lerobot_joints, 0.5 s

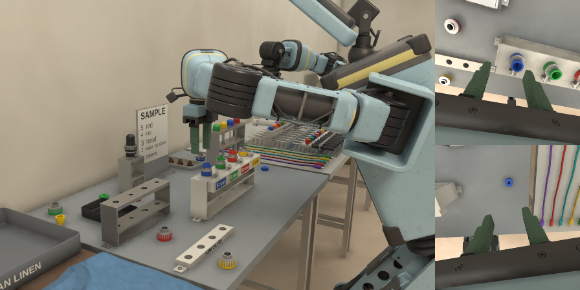R joints 135 64 -90 118 -75 101 -125, 423 -310 244, 0 0 -100, 0 -100 0, 44. L joints 131 38 -95 101 102 -92 54, 505 173 206, 0 0 -100, -16 -99 0, 50. Torso joints 404. Base. Camera 107 1190 501, 31 -91 -26, -94 -33 2
{"right_j1.pos": 135.0, "right_j2.pos": 64.4, "right_j3.pos": -90.1, "right_j4.pos": 117.8, "right_j5.pos": -75.2, "right_j6.pos": 100.6, "right_j7.pos": -125.2, "right_grip.pos": 40, "left_j1.pos": 130.8, "left_j2.pos": 37.7, "left_j3.pos": -95.0, "left_j4.pos": 100.7, "left_j5.pos": 101.7, "left_j6.pos": -91.6, "left_j7.pos": 53.5, "left_grip.pos": 46, "t1.pos": 403.6, "forward.pos": 0.0, "left.pos": 0.0, "turn_left.pos": 0.0}

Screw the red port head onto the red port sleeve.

{"right_j1.pos": 135.1, "right_j2.pos": 64.4, "right_j3.pos": -90.0, "right_j4.pos": 117.8, "right_j5.pos": -75.1, "right_j6.pos": 100.7, "right_j7.pos": -125.2, "right_grip.pos": 40, "left_j1.pos": 127.7, "left_j2.pos": 50.3, "left_j3.pos": -97.6, "left_j4.pos": 97.4, "left_j5.pos": 96.9, "left_j6.pos": -90.2, "left_j7.pos": 37.7, "left_grip.pos": 46, "t1.pos": 402.9, "forward.pos": 0.0, "left.pos": 0.0, "turn_left.pos": 0.0}
